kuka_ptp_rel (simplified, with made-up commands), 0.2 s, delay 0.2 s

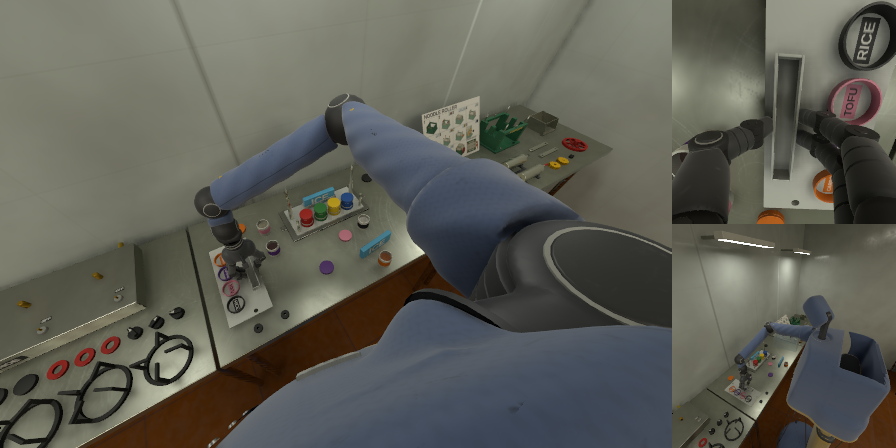R joints 79 17 -110 96 -68 -13 80, 665 29 43, -1 0 -100, 2 100 0, 25, tips 0 -23 176, 15 24 177, -15 24 178. Torso joints 930. Base. Head -30 52. Camera 124 -42 888, 53 -31 -79, -50 -86 0

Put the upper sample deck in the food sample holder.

PTP_REL {A1 1.13, A2 0.32, A3 0.16, A4 1.29, A5 -0.62, A6 0.45, A7 0.45}
GRIP(9.6)
